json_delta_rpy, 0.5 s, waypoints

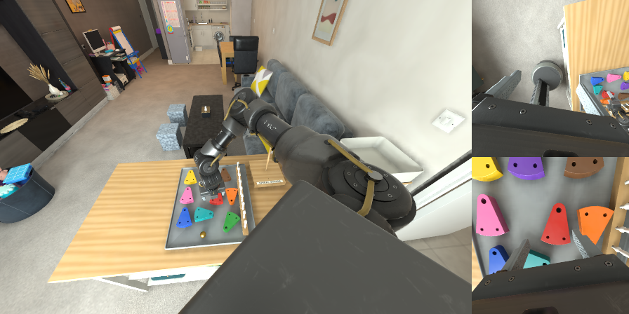R 484 -276 66, 19 -10 -98, -46 -89 0, 84. L 449 300 430, 0 0 -100, 44 -90 0, 110. Base. Head -45 45. Camera 106 -57 758, 50 -50 -71, -71 -71 0

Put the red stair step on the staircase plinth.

{"right": {"position": {"x": -7.1, "y": -6.0, "z": -2.7}, "rotation": {"roll": 0.0, "pitch": 0.1, "yaw": -0.1}}, "left": {"position": {"x": 1.3, "y": -0.2, "z": -0.7}, "rotation": {"roll": 0.0, "pitch": 0.1, "yaw": 0.0}}}
